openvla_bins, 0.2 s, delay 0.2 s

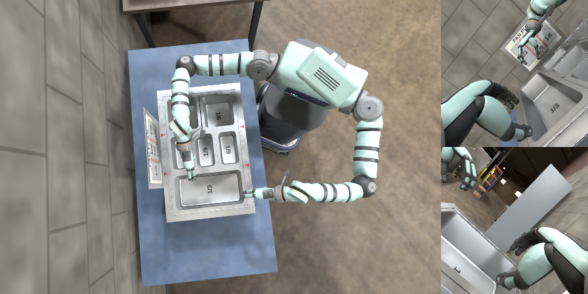R -111 101 1102, 11 55 83, 8 83 -56, 44, tips 13 12 104, 18 68 105, 3 68 105. L 124 187 1092, -41 18 89, 90 -4 43, 41, tips 13 -13 105, 18 -67 105, 3 -67 106. Base. Camera 1349, 0 -14 -99

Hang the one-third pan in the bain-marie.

128 125 108 128 128 128 167 128 128 128 128 128 128 128 128 128 149 123 117 128 128 128 167 128 128 128 128 128 128 128 128 128 128 128 128
